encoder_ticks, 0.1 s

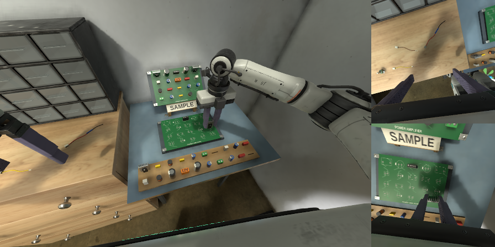R joints 75 35 -72 94 -101 101 49, 486 -166 918, -2 0 -100, 13 -99 0, 33. L joints 89 80 -66 125 -77 109 -133, 330 350 1036, 0 0 -100, 0 -100 0, 128. Torso joints 363. Base. Head -8 49. Camera 147 -11 1329, 65 -9 -75, -14 -99 0
2907,2441,1231,3114,904,3195,2604,33,3055,2956,1301,3468,1173,3286,533,128,363,0,0,2048,1957,2605

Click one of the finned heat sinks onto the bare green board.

2932,2376,1221,2956,880,3176,2513,23,3055,2957,1301,3467,1174,3286,533,128,363,0,0,2048,1957,2604
